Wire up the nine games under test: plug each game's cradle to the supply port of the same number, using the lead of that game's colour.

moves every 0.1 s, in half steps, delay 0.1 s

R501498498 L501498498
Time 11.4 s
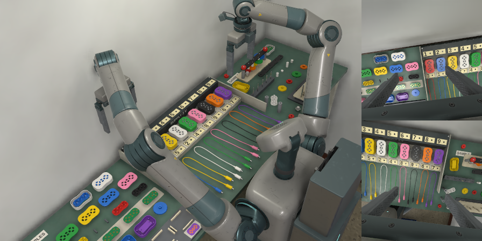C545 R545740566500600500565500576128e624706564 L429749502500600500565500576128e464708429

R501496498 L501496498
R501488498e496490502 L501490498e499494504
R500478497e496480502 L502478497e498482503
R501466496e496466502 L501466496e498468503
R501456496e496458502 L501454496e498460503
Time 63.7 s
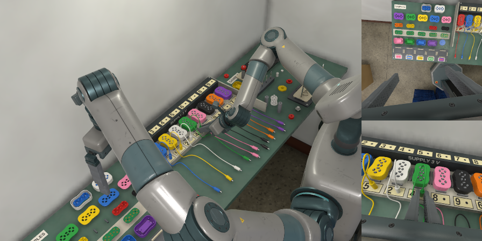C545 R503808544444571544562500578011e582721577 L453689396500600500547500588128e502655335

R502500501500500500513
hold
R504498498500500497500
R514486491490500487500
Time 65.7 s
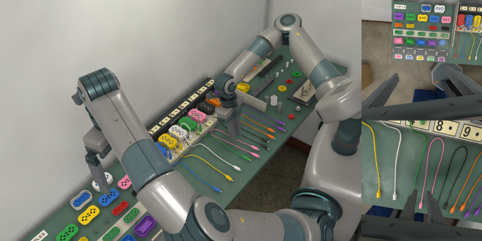C545 R541801522521597484561500580024e593707579 L453689396500600500547500588128e502656335

R546528475474500465500e477542500
R530520483481500476500
hold
hold
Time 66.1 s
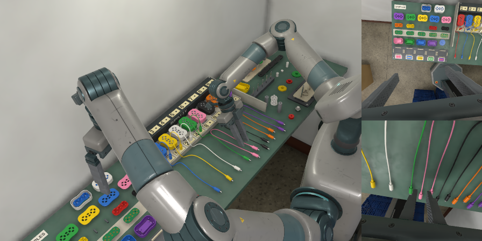C545 R549806518538588471560500580024e590714580 L453689396500600500547500588128e502655335

hold
R502500501500500500500
hold
hold
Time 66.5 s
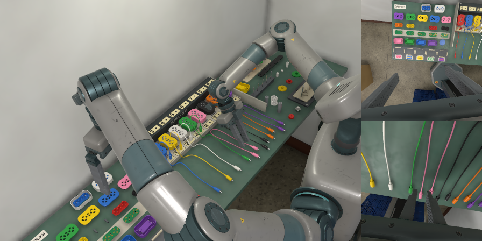C545 R549806518539587471560500580024e590715580 L453689396500600500547500588128e502656335

R523508482491500488500
R545518466481500476500
R556530459474500468500
R550534463474500465500e472560494
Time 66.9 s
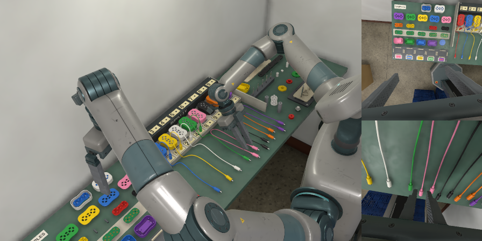C545 R555809514548579463560500580024e588720580 L453689396500600500547500588128e502656335

R539534472482502477500e479548494
R526530479491500488500e484528495
R516520489
R508512496
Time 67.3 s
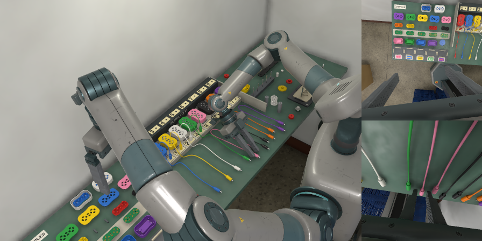C545 R559814510556571457560500580024e586726579 L453689396500600500547500588128e502655335

R503508500
hold
R500502500
R500502500500502500476
hold
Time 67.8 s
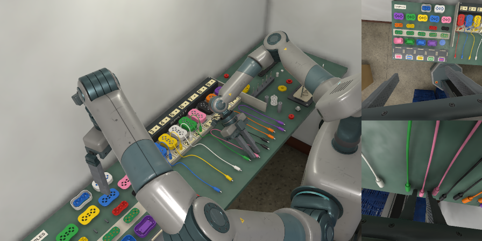C545 R560815510557570457560500580024e585727579 L453689396500600500547500588128e502655334

hold
R501502498502500501500
hold
hold
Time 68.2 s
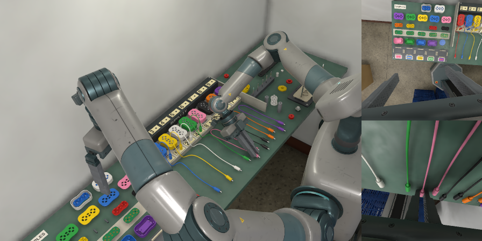C545 R560815510557570457561500580011e585727579 L453689396500600500547500588128e502655334

R498486503510500513500
R491468508521500526500
R480448520526502535500
R470438530528502536500
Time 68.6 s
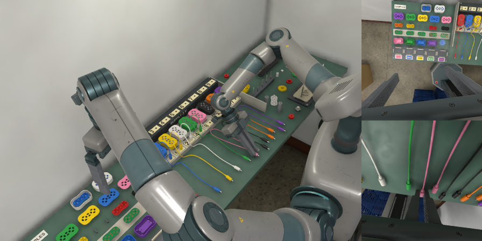C545 R559812511550578463561499580011e587723580 L453689396500600500547500588128e502655334

R460440543528502536500e539428504
R453446549528500536500
R446454555528500536500
R445460556531500536500
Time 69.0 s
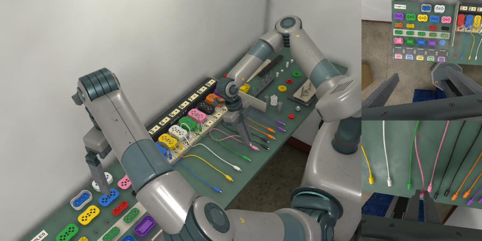C545 R550801520528594479562500579011e596709581 L453689396500600500547500588128e502655334

R444466558531502536500
R443470559530502537500e521470498
R441474561530502537500e524472501
R441476561530500537500
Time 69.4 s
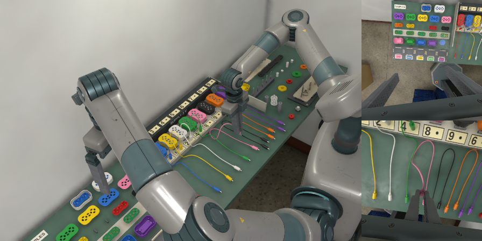C545 R541796529509599494562499578011e600704581 L453689396500600500547500588128e502655334

R441482561530500537500
R440484560530500537500
R439490561530502537500
R439494561530502537500e505506504
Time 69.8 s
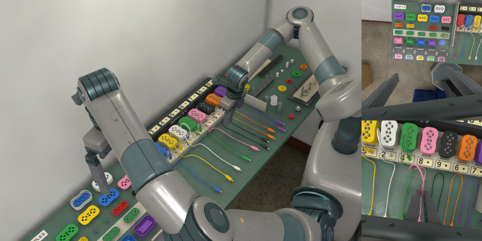C545 R529793541484598514563499578011e604702581 L453689396500600500547500588128e502655334

R440500563530502537500
R441508561530500537500
R446526555530500537500
R455542546530500537500
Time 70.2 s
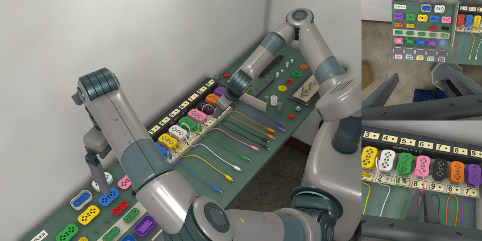C545 R518795552463588531564499577011e604706582 L453689396500600500547500588128e502655334

R470548530530502537500
R485542514528502536500
R496526502519500524500e488564503
R501510498510500513500e493534502
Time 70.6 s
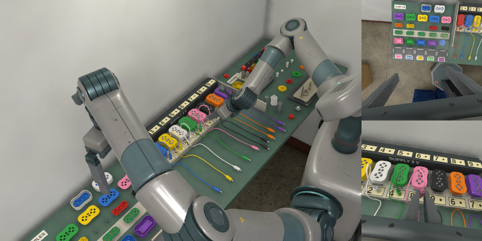C545 R514802556447572545565500576011e601718584 L453689396500600500547500588128e502655334

Re499512502
hold
hold
hold
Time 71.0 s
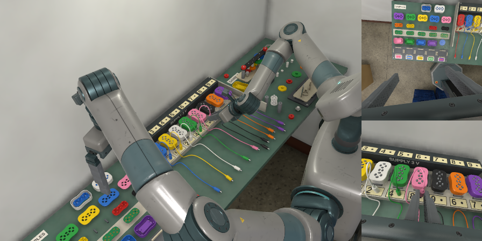C545 R514803556446571546565500576011e601720584 L453689396500600500547500588128e502655334

R500506500
R498514499
R500518500
R500518500
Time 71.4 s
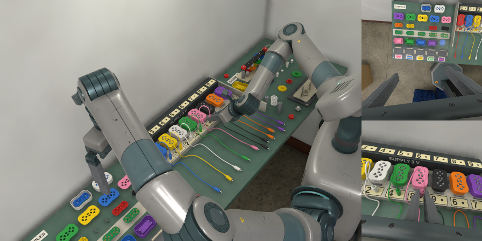C545 R514804556446571546565500576011e601721584 L453689396500600500547500588128e502655334

R501520498
R501524498
R500528500
R500532500
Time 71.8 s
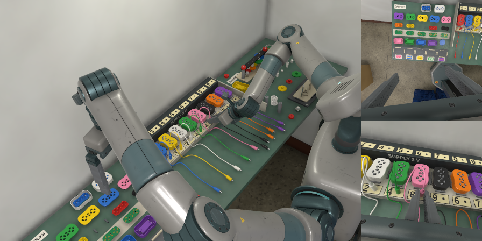C545 R514807556446570546565500576011e600723584 L454689396500600500547500588128e502655334

R500528500
R502524501
R502514501
R503502500
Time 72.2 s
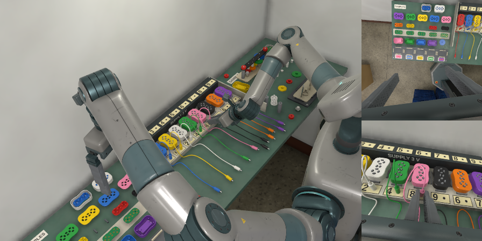C545 R514808556445569547565500576011e599725583 L454689396500600500547500588128e502655334

R503500500
hold
hold
R501500498
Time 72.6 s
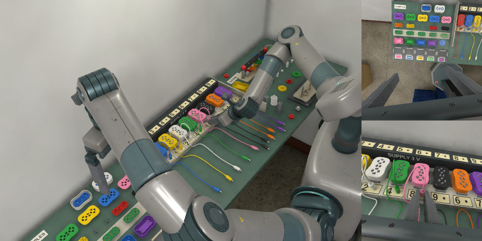C545 R514808556446570546565500576011e600724584 L453689396500600500547500588128e502655334

hold
R501500498500500500513
hold
hold
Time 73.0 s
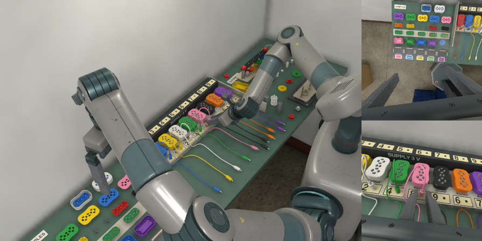C545 R514808556446571546565500576024e600724584 L453689396500600500547500588128e502655334

hold
R504496498497500498500
R512486491488500489500
R524474481480500477500
R539464472474500468500e518436499
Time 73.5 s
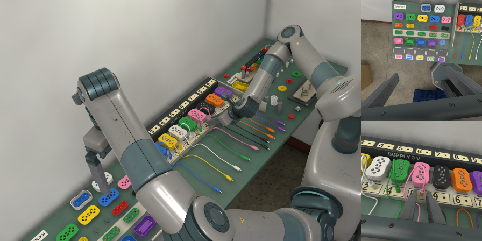C545 R515807556449574543565500576024e601720584 L453689396500600500547500588128e502655334

R549462462469500464500e518432496
R557466458469500464500e521440496
R562472457469500464500e521450496
R566478459469500464500
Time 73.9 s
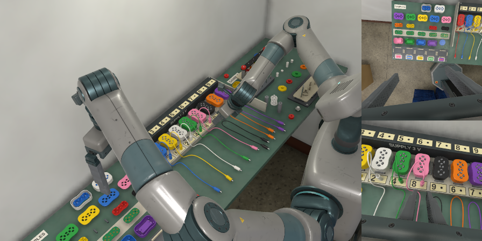C545 R523801549466589529565500576024e606710583 L453689396500600500547500588128e502655334

R567482461468500463500
R570488460468500463500
R569494462468500463500
R570498463470500463500
